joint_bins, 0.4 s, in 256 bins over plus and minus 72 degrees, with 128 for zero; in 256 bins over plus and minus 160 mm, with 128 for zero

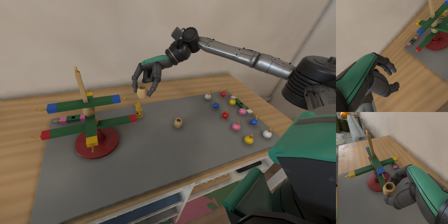R joints 99 77 -91 90 133 -62 -14, 510 -298 220, -27 51 -82, 89 46 -1, 30, tips 15 24 125, 24 69 125, 6 68 125, -10 42 57, -22 41 52. L joints 93 62 -62 109 86 -76 14, 524 200 308, 1 -1 -100, -85 52 -1, 26, tips 15 -27 124, 24 -67 125, 6 -68 125, -10 -40 66, -22 -39 60. Torso joints 220. Base. Head -40 34. Camera 135 -57 518, 54 -53 -65, -64 -77 10

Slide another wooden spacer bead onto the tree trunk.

138 112 136 128 118 125 154 40 128 128 128 128 128 128 128 128 128 128 128 128 128 128 128 128 128 128 128 128 128 128 68 128 128 128 128 128 128 128 128 128 128 128 128 128 128 128 128 128 128 128 128 128
